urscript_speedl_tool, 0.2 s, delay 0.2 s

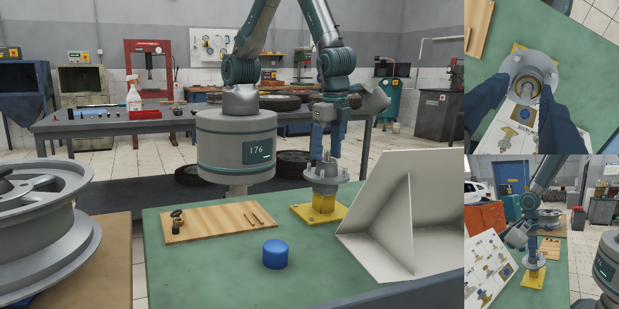R 287 236 849, 8 100 4, 91 -8 42, 52. Base. Camera 418, 0 27 96, 100 0 0

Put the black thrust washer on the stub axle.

speedl(in_tool([-0.002, 0.003, -0.104, 0.00, 0.01, 0.00]), a=5)
rq_move(135)
set_base([0.000, 0.000, 0.00])
